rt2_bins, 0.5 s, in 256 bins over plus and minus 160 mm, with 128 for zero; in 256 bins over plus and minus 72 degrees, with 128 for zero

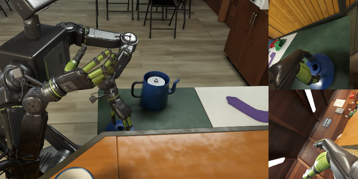R 396 -252 561, 32 82 47, 84 -47 26, 96, tips 15 -12 123, 21 106 124, 4 106 125, -13 107 122, -28 104 102. L 406 -23 40, -1 0 -100, -91 41 1, 54, tips 15 -13 124, 24 -81 125, 6 -82 125, -10 -40 66, -22 -39 59. Base. Camera 638 -825 909, -17 77 -61, 97 25 6

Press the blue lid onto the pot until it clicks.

0 128 128 128 128 128 128 0 128 128 128 128 128 128 128 128 128 128 128 128 128 128 128 128 128 123 128 128 128 177 128 127 128 128 133 128 128 131 128 128 128 129 128 128 128 128 128 128
